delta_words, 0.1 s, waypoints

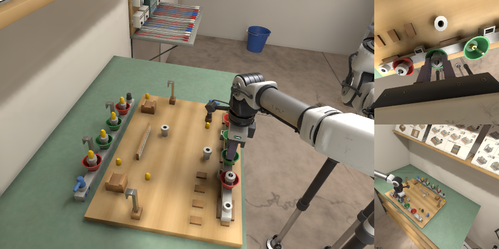R 179 558 557, 0 100 0, 20 0 98, 25. Base. Camera 652, 6 64 77, 100 -9 0

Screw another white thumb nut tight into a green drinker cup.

R up 1 cw 29 close 8 B499500500
